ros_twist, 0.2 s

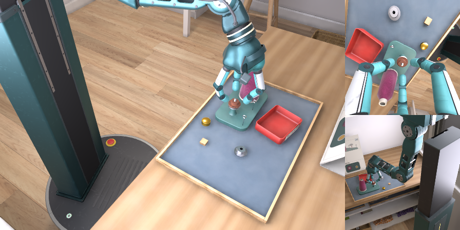R 459 5 858, 0 0 -100, -93 36 0, 42, tips 0 -30 153, 25 15 152, -25 15 152. Base. Camera 473 -587 1368, -21 67 -72, 96 29 -1

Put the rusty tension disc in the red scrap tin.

twist: {linear: {x: 0.000, y: 0.000, z: -0.008}, angular: {x: 0.00, y: 0.00, z: 0.00}}
gripper: {position: 0.042}
thumb: {thumb_x: 0.000, thumb_y: 0.000, thumb_z: 0.000}
index: {index_x: 0.000, index_y: 0.000, index_z: 0.000}
middle: {middle_x: 0.000, middle_y: 0.000, middle_z: 0.000}
cmd_vel: {linear: {x: 0.000, y: 0.000}, angular: {z: 0.00}}
